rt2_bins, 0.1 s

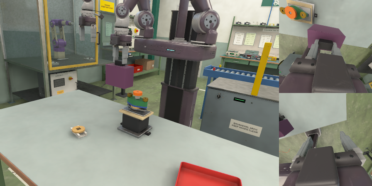R 324 -384 369, 0 -1 -100, 0 -100 1, 94. L 347 -93 292, 1 1 -100, 9 -100 0, 45. Base. Camera 1004 556 438, -75 -59 -31, -63 77 7

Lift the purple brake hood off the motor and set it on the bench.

0 128 128 128 128 128 128 0 126 121 111 128 128 128 163 128 128 128
